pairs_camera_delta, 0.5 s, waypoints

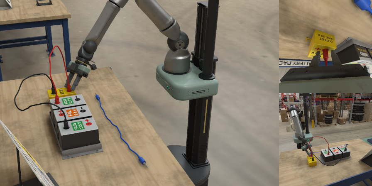R -344 -31 1984, -42 91 -9, 77 30 -57, 36. Base. Camera 1824, 0 -89 -46

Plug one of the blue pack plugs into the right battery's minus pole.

position x=+19 y=-29 z=+5 rotation rx=+3.3 ry=-1.1 rz=-3.4 | base forward=+0 left=+0 turn_left=+0.0
